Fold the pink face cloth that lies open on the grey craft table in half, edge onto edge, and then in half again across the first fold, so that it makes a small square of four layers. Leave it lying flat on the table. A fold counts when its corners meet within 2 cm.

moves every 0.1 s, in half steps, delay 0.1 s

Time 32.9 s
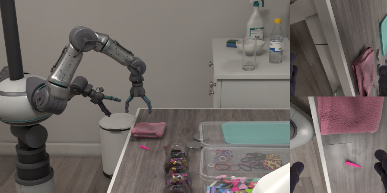C519 R487658675500600500599500488075t500456596i508543597m492543597e442586661 L460675729582557492550423461083t500550596i508451597m492451597e382677756

hold
hold
hold
hold
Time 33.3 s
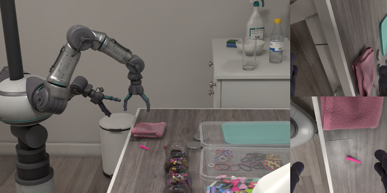C519 R487657674500600500599500488075t500456596i508543597m492543597e441585661 L460675729582557492550423461083t500550596i508451597m492451597e382677756

hold
hold
hold
hold
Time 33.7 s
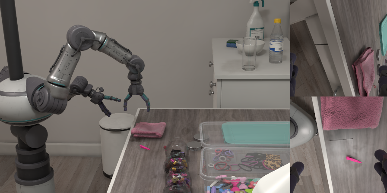C519 R487657674500600500599500488075t500456596i508543597m492543597e441585661 L460675729582557492550423461083t500550596i508451597m492451597e382677756

hold
hold
hold
hold
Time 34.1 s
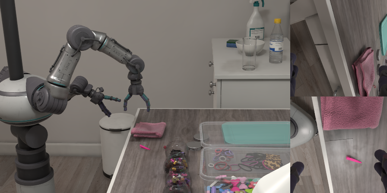C519 R487657674500600500599500488075t500456596i508543597m492543597e441585661 L460675729582557492550423461083t500550596i508451597m492451597e382677756

done
